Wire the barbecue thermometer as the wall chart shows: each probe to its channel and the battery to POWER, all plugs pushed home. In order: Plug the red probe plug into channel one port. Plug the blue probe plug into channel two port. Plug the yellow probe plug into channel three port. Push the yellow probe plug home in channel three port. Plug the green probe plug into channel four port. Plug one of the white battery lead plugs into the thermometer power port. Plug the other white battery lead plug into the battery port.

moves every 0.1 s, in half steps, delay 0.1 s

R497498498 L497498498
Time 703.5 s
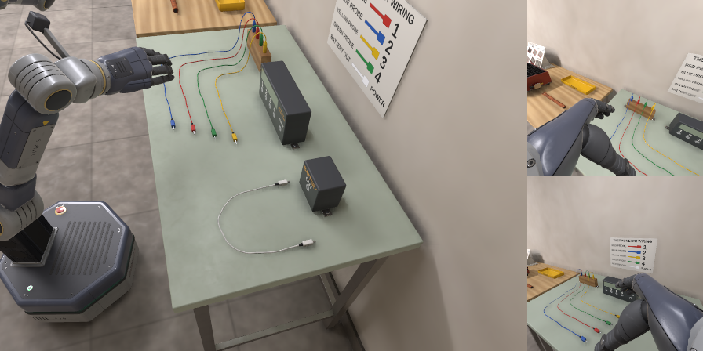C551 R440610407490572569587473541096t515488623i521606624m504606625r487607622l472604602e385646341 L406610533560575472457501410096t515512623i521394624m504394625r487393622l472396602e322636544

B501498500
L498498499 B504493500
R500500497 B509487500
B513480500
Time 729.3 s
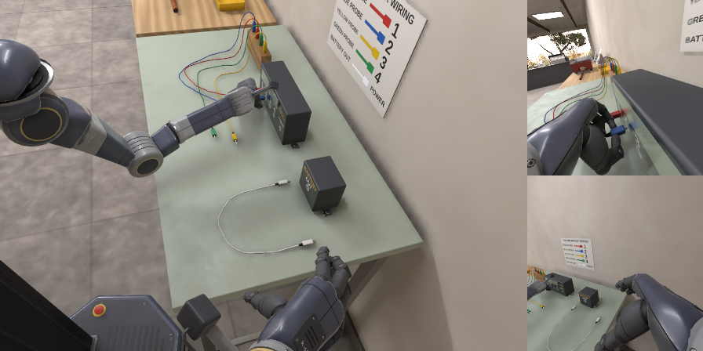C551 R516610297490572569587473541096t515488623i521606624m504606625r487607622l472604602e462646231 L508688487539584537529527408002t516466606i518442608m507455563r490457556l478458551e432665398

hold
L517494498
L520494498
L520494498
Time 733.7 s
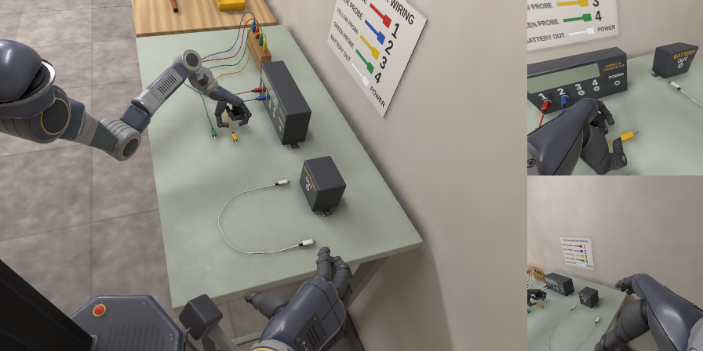C551 R516610297490572569587473541096t515488623i521606624m504606625r487607622l472604602e461646231 L488692451514587453404500471015t517474606i517432608m507457574r490459566l479461559e414665408

L501536476500502500500t501496500i501505500
L501524486i501505500
L499514494t500499500i500505500
L498506499t500498500i500505500
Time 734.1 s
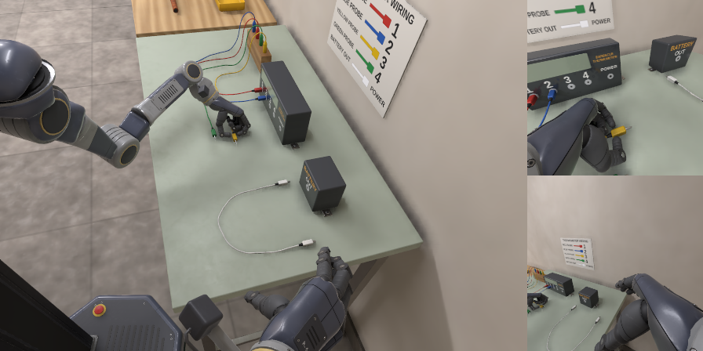C551 R516610297490572569587473541096t515488623i521606624m504606625r487607622l472604602e461646231 L489698448513587453404500472007t518470606i518438608m507457574r490459566l479461559e414667405

Lt500497500i501505500
Lt500496500i501505500
Li500501500
Lt500499499i500502499r500500499
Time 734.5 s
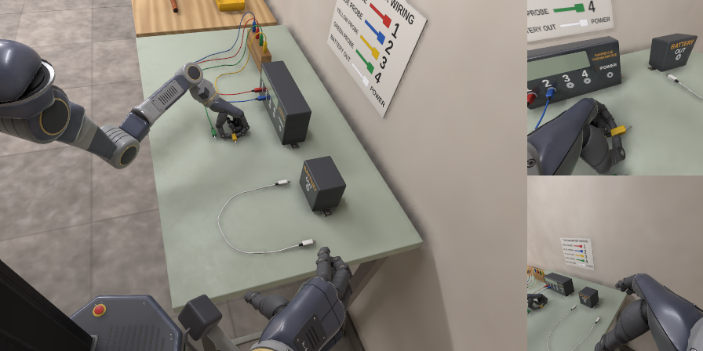C551 R516610297490572569587473541096t515488623i521606624m504606625r487607622l472604602e461646231 L489698448514587453404500472003t518467607i519443608m507457574r490459566l479461559e414667405

Lt500496497i501505497m500500497r500500497l500500498
Lt500494497i501507496l501500497
Lt500495498i501506497m500500497r500500497
Lt500495497i501506496m500500497r500500497l501499497
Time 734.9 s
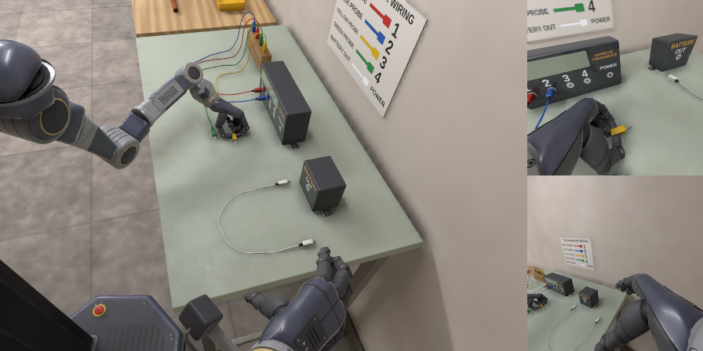C551 R516610297490572569587473541096t515488623i521606624m504606625r487607622l472604602e461646231 L489698448514587453404500472002t518467606i518443608m507457571r490459563l479461557e414667405

L497496498500498500500t500494497i501507496m500500497
L497480498501488498500m500500497r500500497l500500498
L497460500505478497500t500497498i501505497m500500497r500500497l500500498
L498454506508464496500t500500499i501503498m500500497l500500498e482518471
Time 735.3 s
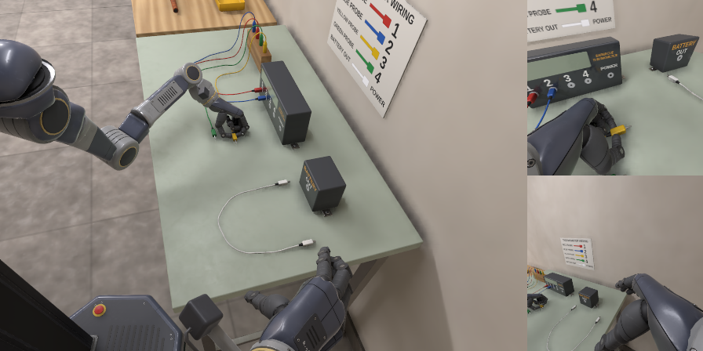C551 R516610297490572569587473541096t515488623i521606624m504606625r487607622l472604602e462646231 L489695448517588455406501466002t518466606i518442608m507456568r491460560l479460554e413669402

L500458513508452496500r499499498l500499498
L503468518508448496500m500499498
L505476522509448495500t500498499i500504498
L506484525509448495500t500497499r500499499l500499499
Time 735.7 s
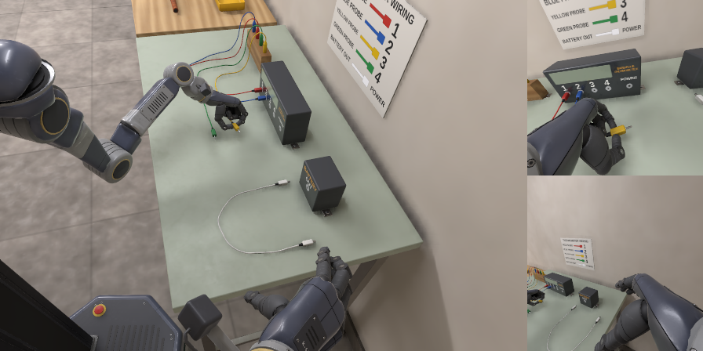C551 R516610297490572569587473541096t515488623i521606624m504606625r487607622l472604602e461646231 L490688452533589470424506436003t518467606i519442607m507456565r490459558l479459552e410673393

L506488528509448495500i501505498m500499499
L507490526509448495500r500499499
L507494526509448495500t500497498i501506497r500499499
L507496526509446495500t500496498m500500499
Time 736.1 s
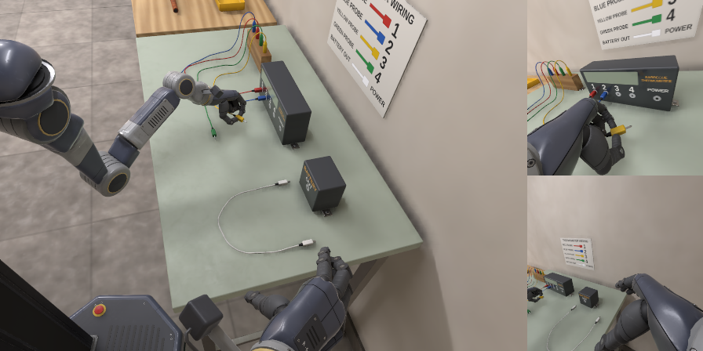C551 R516610297490572569587473541096t515488623i521606624m504606625r487607622l472604602e461646231 L492685459544589491455514412003t518466606i519442608m507455563r490458557l478458551e410675386

L510498526509446495500t500495497i501507496
L514500527509446495500
L516502528509448495500
L522502530511448496500
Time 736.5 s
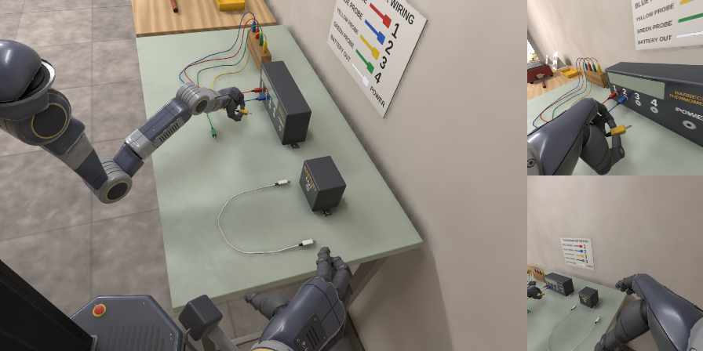C551 R516610297490572569587473541096t515488623i521606624m504606625r487607622l472604602e461646231 L496685467546587519498522403002t518466606i518442608m507455563r490457556l478458551e415675384

L526506528510450497500t500496498i501506496
L533508523507462498500i501507496e546480532
L533510519505474497500t500495498
L523508513t500496498
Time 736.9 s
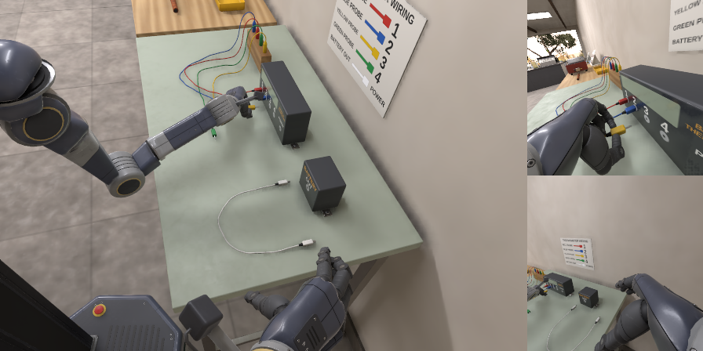C551 R516610297490572569587473541096t515488623i521606624m504606625r487607622l472604602e461646231 L503687473540584536527527408002t518466606i518442608m507455563r490457556l478458551e424672390

L512504504t500499499i501504498
L504500501t500500499i501503498m500500501
L500498500500500500500r500500501l500500501
L498498499m500501502
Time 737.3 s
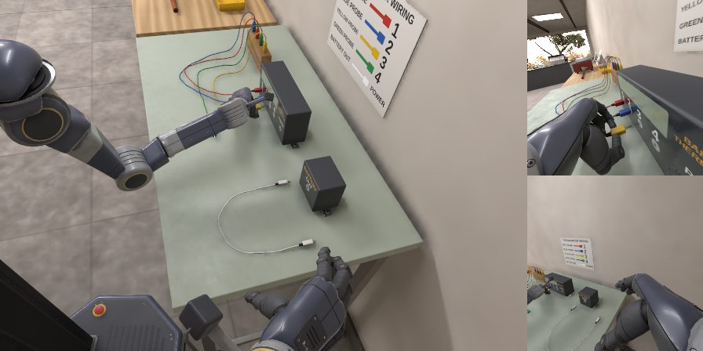C551 R516610297490572569587473541096t515488623i521606624m504606625r487607622l472604602e461646231 L505688474539584537528528408003t518467606i519442608m507455563r490457557l478458551e426671391

hold
hold
L504498501
L512498502500498500500
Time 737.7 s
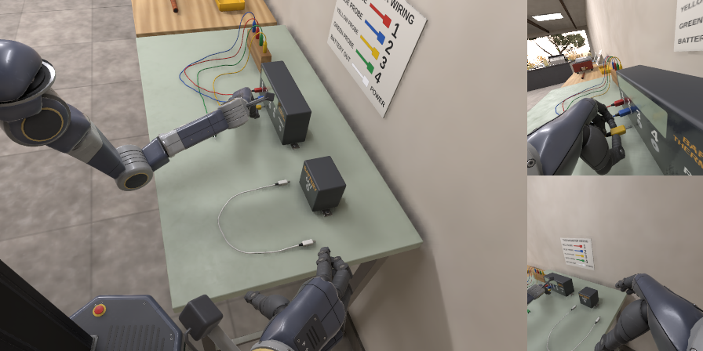C551 R516610297490572569587473541096t515488623i521606624m504606625r487607622l472604602e461646231 L505688474539584537528527408003t518467606i519443607m507456565r490457557l478458552e426671391

L513498503
L510500503500498500500
L509498502
L507498501
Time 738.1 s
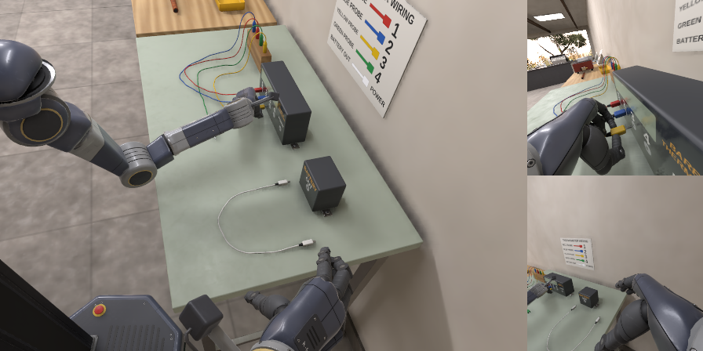C551 R516610297490572569587473541096t515488623i521606624m504606625r487607622l472604602e461646231 L509688475539584538529528408003t518467606i519443607m507456565r490457557l478458552e429669393

L506498502
L504498501
L503498500
hold
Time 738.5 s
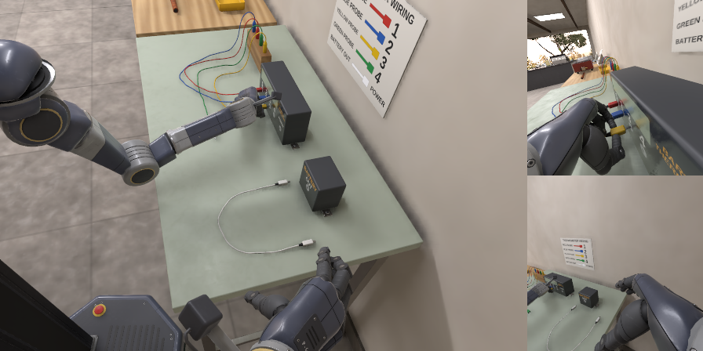C551 R516610297490572569587473541096t515488623i521606624m504606625r487607622l472604602e461646231 L509688476539584538529527408003t518467606i519443607m507456565r490457557l478458552e430668393

hold
Lt500498499i500504498
Lt500497499m500500499
Li501505498m500499499r500500499l501500499
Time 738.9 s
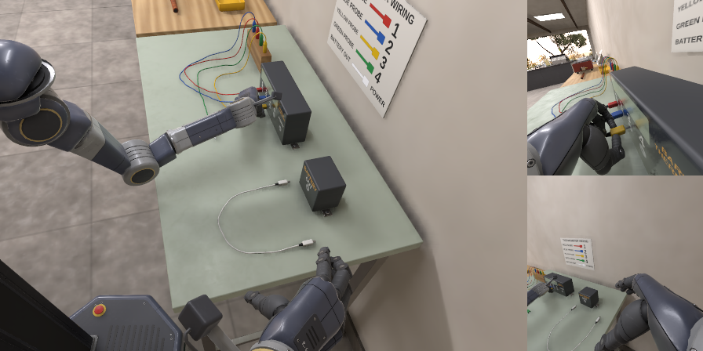C551 R516610297490572569587473541096t515488623i521606624m504606625r487607622l472604602e461646231 L510688476539584538529527408002t518466606i518442607m507456564r490457557l478458552e430668393

hold
Li501506497m500499499
Lt501495497i501508495
L501498498t502489494i503513492m500501501
L502498497t502486492i503515490m500501500
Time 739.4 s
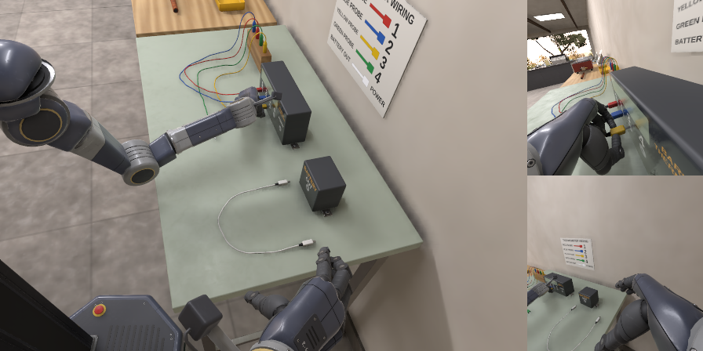C551 R516610297490572569587473541096t515488623i521606624m504606625r487607622l472604602e461646231 L510688476539584538529527408003t518466606i518442608m507455563r490458557l479458551e430668393

L504498498t502485491i504517489
L506498499
L508496499t502483491i504518488m500499499
L510496500
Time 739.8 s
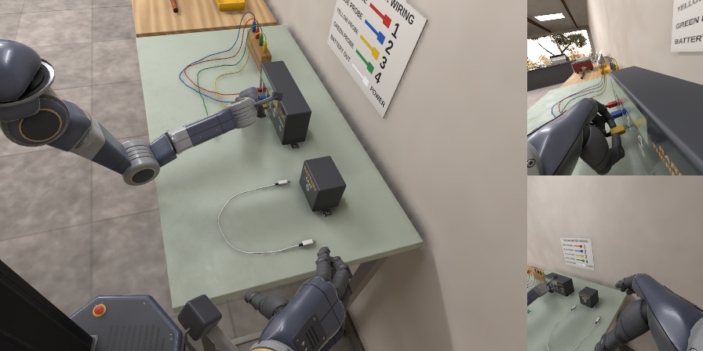C551 R516610297490572569587473541096t515488623i521606624m504606625r487607622l472604602e462646231 L510688475539584538530527408002t518466606i518442608m507456563r490458557l479458551e430668393

L510498500
L510496500
L511494499
L514494498
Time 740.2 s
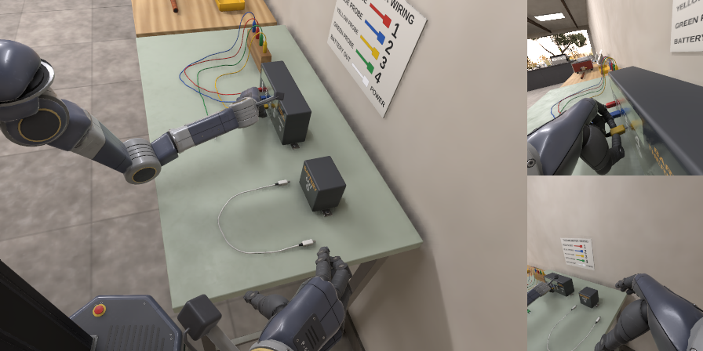C551 R516610297490572569587473541096t515488623i521606624m504606625r487607622l472604602e462646231 L511688476538584538530527409002t518466606i518442608m507455563r490458557l479458551e431667394

L516496500
L516496500
L514496498
L514496498
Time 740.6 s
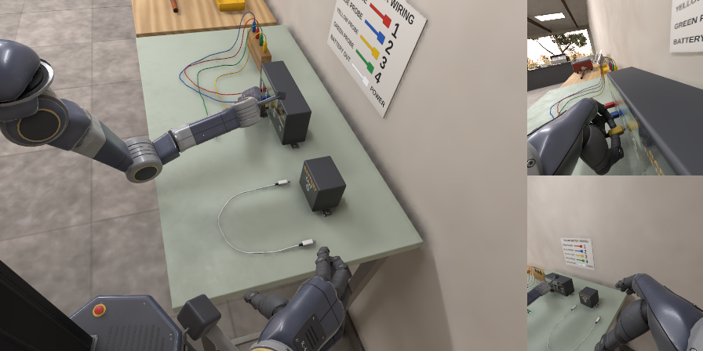C551 R516610297490572569587473541096t515488623i521606624m504606625r487607622l472604602e462646231 L512688476538584538530527409002t516466606i518442608m507455563r490458557l479458551e432667394

L515496497
L515496497501502498500
L515496497
L515496497
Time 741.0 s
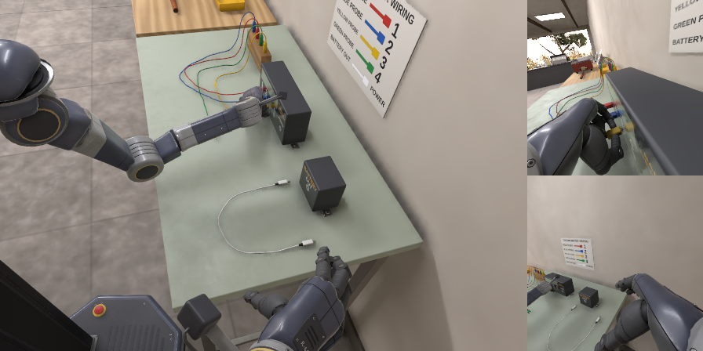C551 R516610297490572569587473541096t515488623i521606624m504606625r487607622l472604602e462646231 L513688476539584538530527409002t516466606i518442608m507455563r490458557l479458551e433666395

L514496498
hold
hold
L511496496
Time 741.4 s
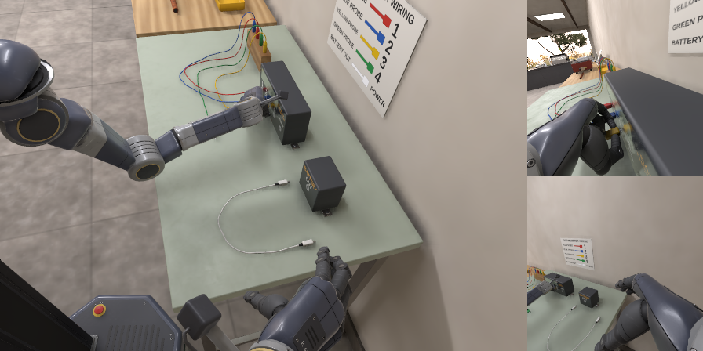C551 R516610297490572569587473541096t515488623i521606624m504606625r487607622l472604602e462646231 L514688477539584538530527409002t516466606i518442608m507455563r490458557l479458551e434666395

hold
hold
L504496498t502491496i502510495
L497498498t500500499i500501500
L488498496t500502500i500499500
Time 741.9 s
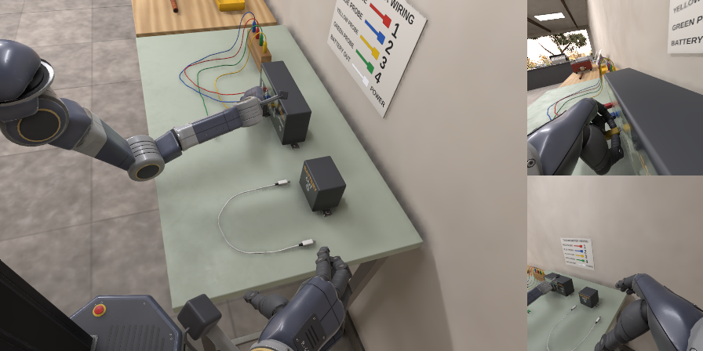C551 R516610297490572569587473541096t515488623i521606624m504606625r487607622l472604602e461646231 L514688476539584538529527408003t517466606i518442608m507455563r490458557l479458551e433666395

L475500493t500503500i500497500
L466502491t500505501i500496499
L469500491t500503500
L481498495t500501500i499497500m500500501
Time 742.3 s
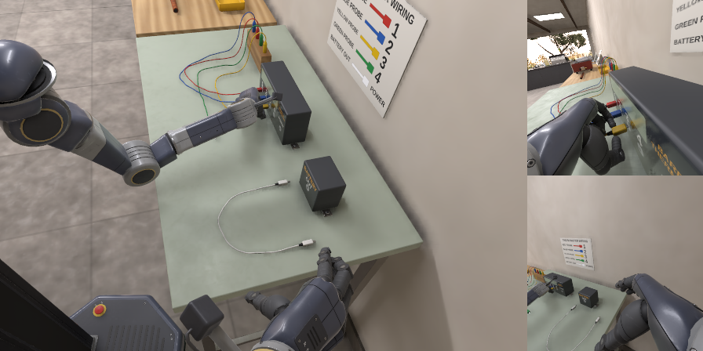C551 R516610297490572569587473541096t515488623i521606624m504606625r487607622l472604602e461646231 L508688475539584538529528408010t516471606i518437608m507455563r490458557l479458551e429669392

Lm500501505r500501504l500502504
Lt501500500m500501506l500501503
Lt501500500m500500506l500502506
Lt501496500i501505500m499501508r500501506l500501506
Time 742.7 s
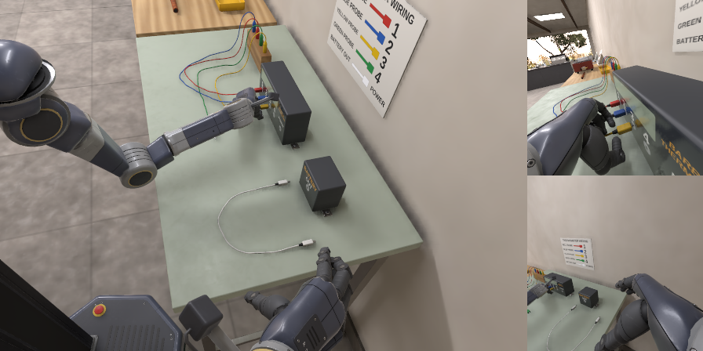C551 R516610297490572569587473541096t515488623i521606624m504606625r487607622l472604602e461646231 L508689475539584538529528408009t517470606i518436608m507455569r490459561l478460556e428669392

Lt501495500
Lt500496500i501505500
Lt500497500i501505500m500500501
Li500505500
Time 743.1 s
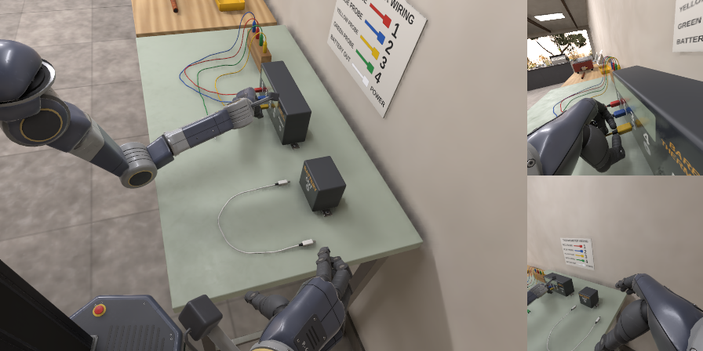C551 R516610297490572569587473541096t515488623i521606624m504606625r487607622l472604602e461646231 L508688475539584538529528408001t518466606i519442608m506457574r490460566l478461560e428669392

Lt500498500i500505500
Lt500499498i500504497m500500499l501500499
Lt501491494i502510493m500500497r500500498l501500498
Lt502485490i504515489m500500497r500500497l501500497
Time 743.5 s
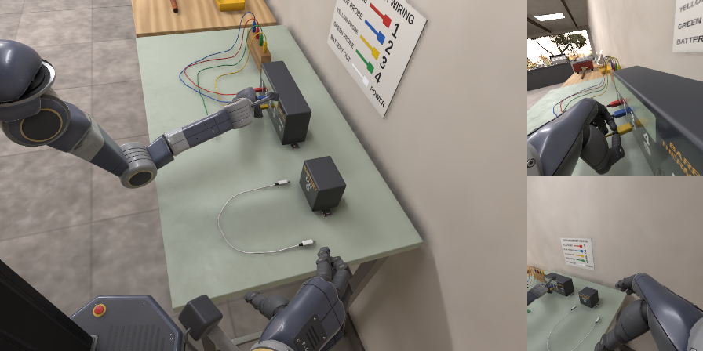C551 R516610297490572569587473541096t515488623i521606624m504606625r487607622l472604602e461646231 L508688475539584538529528408001t518466606i519444608m506457573r490460565l479461559e428669392

Lt502483489i504516488m500500497
Lt502481489i504518488m500500497r500500497l501500497
Lm500500497r500500497
Lm500500497l500500498
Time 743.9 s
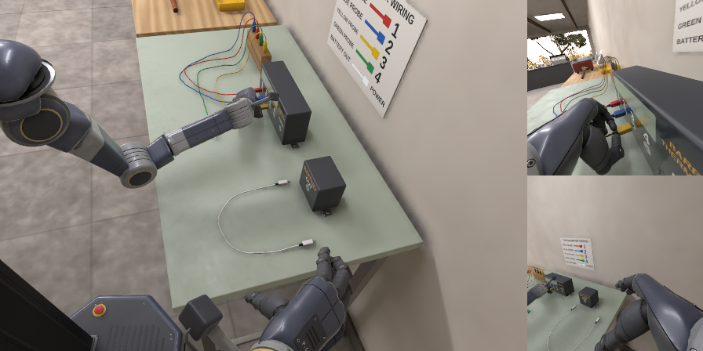C551 R516610297490572569587473541096t515488623i521606624m504606625r487607622l472604602e461646231 L508688475539584538529528408000t517466607i518444609m506457569r491460561l479461555e428669392

Li504518487m500500497r500500497l500500498
L501500498
L503498500m500500497r500499497l500499498
L506498499
